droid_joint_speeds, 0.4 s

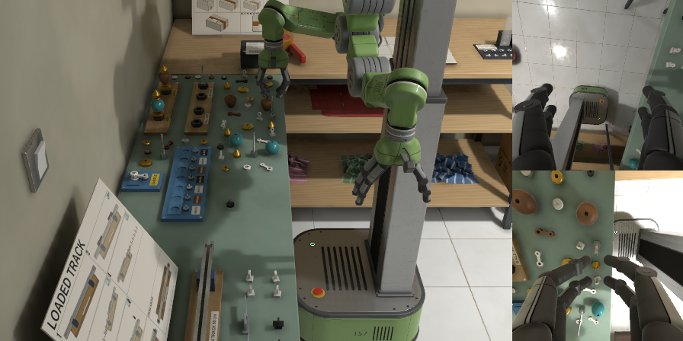R joints -17 -63 77 92 130 135 -33, 299 -129 115, 0 0 -100, -100 1 0, 18, tips 18 -17 147, 18 17 147, -18 17 147, -18 -17 147. L joints 94 -31 94 54 111 159 -160, 53 565 210, 0 0 -100, 100 7 0, 126, tips 18 74 147, 18 -74 147, -18 -74 147, -18 74 147. Torso joints 740. Base. Camera 343 1677 1016, 1 -83 -56, -100 0 -1

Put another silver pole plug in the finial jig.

[0.02, 0.13, -0.21, -0.03, 0.13, -0.19, 0.11, 0.86, 0.000, 0.000, 0.000, 0.000, 0.000, 0.000, 0.000, 0.000, 0.000, 0.000, 0.000, 0.000, 0.00, 0.00, 0.00, 0.00, 0.00, 0.00, 0.00, 0.00, 0.000, 0.000, 0.000, 0.000, 0.000, 0.000, 0.000, 0.000, 0.000, 0.000, 0.000, 0.000, 0.000, 0.000, 0.000, 0.000]
